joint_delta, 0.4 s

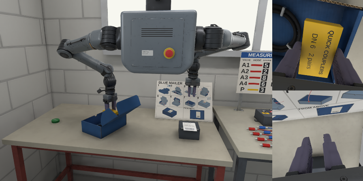R joints 89 43 -108 107 -72 -7 -30, 442 -220 202, 1 0 -100, 6 -100 0, 23. L joints 67 71 -108 123 -58 -27 20, 277 332 106, 0 0 -100, 91 -42 0, 56. Torso joints 571. Base. Camera -985 -66 599, 95 17 -26, 17 -99 0

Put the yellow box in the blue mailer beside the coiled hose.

L422443481399607478432490 B500500500
